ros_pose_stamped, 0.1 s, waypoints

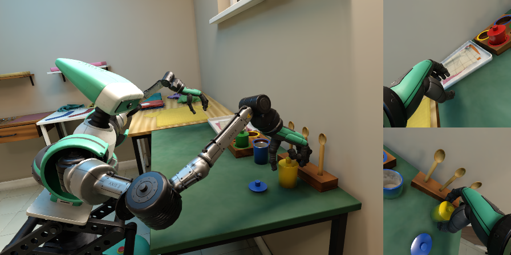R 732 -289 849, 0 1 -100, 100 1 0, 65, tips 15 7 124, 23 87 125, 6 87 125, -10 40 66, -22 39 59. L 587 284 902, 18 -1 -98, -98 5 -18, 41, tips 14 -19 124, 21 -75 125, 4 -75 126, -13 -75 122, -28 -77 109. Base. Camera 397 -838 1189, 12 94 -31, 98 -16 -11
right_pose: {position: {x: 0.7323, y: -0.2892, z: 0.8486}, orientation: {x: -0.704, y: -0.711, z: -0.003, w: 0.002}}
right_gripper: {position: 0.0652}
right_thumb: {thumb_x: 0.0149, thumb_y: 0.0068, thumb_z: 0.1239}
right_index: {index_x: 0.0235, index_y: 0.0872, index_z: 0.1250}
right_middle: {middle_x: 0.0065, middle_y: 0.0869, middle_z: 0.1251}
right_ring: {ring_x: -0.0097, ring_y: 0.0404, ring_z: 0.0659}
right_little: {little_x: -0.0215, little_y: 0.0393, little_z: 0.0592}
left_pose: {position: {x: 0.5867, y: 0.2841, z: 0.9018}, orientation: {x: -0.686, y: 0.722, z: -0.065, w: 0.064}}
left_gripper: {position: 0.0409}
left_thumb: {thumb_x: 0.0144, thumb_y: -0.0188, thumb_z: 0.1244}
left_index: {index_x: 0.0210, index_y: -0.0748, index_z: 0.1255}
left_middle: {middle_x: 0.0039, middle_y: -0.0746, middle_z: 0.1256}
left_ring: {ring_x: -0.0130, ring_y: -0.0752, ring_z: 0.1217}
left_little: {little_x: -0.0279, little_y: -0.0769, little_z: 0.1094}
base: {forward: 0.0000, left: 0.0000, turn_left: 0.000}

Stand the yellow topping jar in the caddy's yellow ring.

right_pose: {position: {x: 0.7318, y: -0.2889, z: 0.8441}, orientation: {x: -0.703, y: -0.711, z: -0.002, w: 0.005}}
right_thumb: {thumb_x: 0.0149, thumb_y: 0.0069, thumb_z: 0.1239}
right_index: {index_x: 0.0234, index_y: 0.0874, index_z: 0.1250}
right_middle: {middle_x: 0.0064, middle_y: 0.0871, middle_z: 0.1251}
right_ring: {ring_x: -0.0098, ring_y: 0.0406, ring_z: 0.0652}
right_little: {little_x: -0.0213, little_y: 0.0396, little_z: 0.0589}
left_pose: {position: {x: 0.5867, y: 0.2841, z: 0.9016}, orientation: {x: -0.686, y: 0.722, z: -0.065, w: 0.064}}
left_gripper: {position: 0.0411}
left_thumb: {thumb_x: 0.0146, thumb_y: -0.0192, thumb_z: 0.1244}
left_index: {index_x: 0.0210, index_y: -0.0749, index_z: 0.1255}
left_middle: {middle_x: 0.0040, middle_y: -0.0738, middle_z: 0.1256}
left_ring: {ring_x: -0.0129, ring_y: -0.0744, ring_z: 0.1217}
left_little: {little_x: -0.0279, little_y: -0.0763, little_z: 0.1094}
base: {forward: 0.0000, left: 0.0001, turn_left: 0.000}
